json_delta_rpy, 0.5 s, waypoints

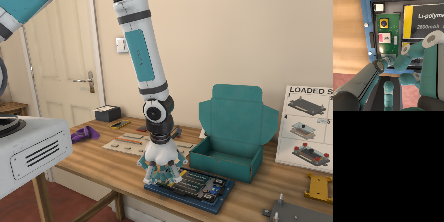R 417 -207 33, 20 7 -98, -92 -34 -21, 22, tips 0 3 145, 25 -8 108, 16 22 108, -16 22 108, -25 -8 108. Base. Camera -210 -449 442, 91 32 -27, 32 -95 -4

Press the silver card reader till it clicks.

{"arm": {"position": {"x": 34.8, "y": -3.0, "z": 14.0}, "rotation": {"roll": 1.5, "pitch": -3.9, "yaw": 0.0}, "grip": 0.13, "thumb": {"thumb_x": 0.0, "thumb_y": -3.3, "thumb_z": 2.3}, "index": {"index_x": 0.4, "index_y": -0.7, "index_z": -0.5}, "middle": {"middle_x": 0.4, "middle_y": 0.4, "middle_z": -0.2}, "ring": {"ring_x": 0.0, "ring_y": 0.1, "ring_z": -0.1}, "little": {"little_x": -0.1, "little_y": -0.1, "little_z": -0.1}}, "base": {"forward": -0.1, "left": -0.4, "turn_left": 0.0}}
